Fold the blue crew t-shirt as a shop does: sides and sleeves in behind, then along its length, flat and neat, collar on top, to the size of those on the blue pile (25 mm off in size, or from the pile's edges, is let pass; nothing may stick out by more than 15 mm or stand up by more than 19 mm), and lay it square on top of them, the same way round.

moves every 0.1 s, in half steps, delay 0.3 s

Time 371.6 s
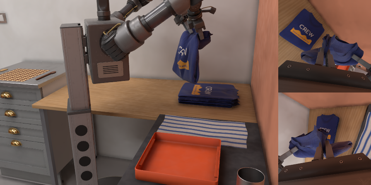C520 R578559607535582545512544411008e551499515 L573558650545583466512457410008e504507722

R494506536502510500500 L510508535502510502500
R494506536502512500500 L510506537502512502500
R496506534500512500500 L510506535502512500500
R494508536500512502500 L510506535502510500500
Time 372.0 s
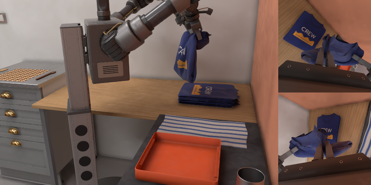C520 R577560615538582543504545411008e552498526 L576560658541584464504458409008e502510726

R493508537502510500500e494490548 L510506535502510500500
R493506537502510500500 L510506535500512500500
R494506536502512500500 L510508535502512500500
R494506534500512502500 L510508535502510500500
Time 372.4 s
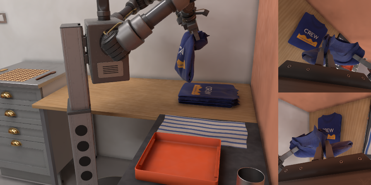C520 R577562622540582540497545411008e552497533 L578562665538584462498459409008e501512728

R496506536500510502500 L512506534502510500500
R496506536502510500500 L512506534502510500500
R494508536502510500500 L510508533502512500500
R494506536502512500500 L508508531502512500500
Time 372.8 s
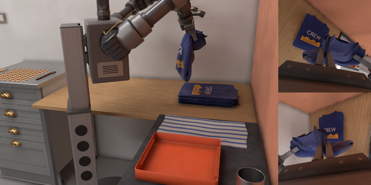C520 R575563630543582538491546412008e551496544 L580563672535585460491460409008e501513729

R496506534502510500500 L508506531502510500500
R494506532500510500500 L509504529502508500500
R495506528500508500500 L507504525502508500500
R495504524502508500500 L508504521502508500500
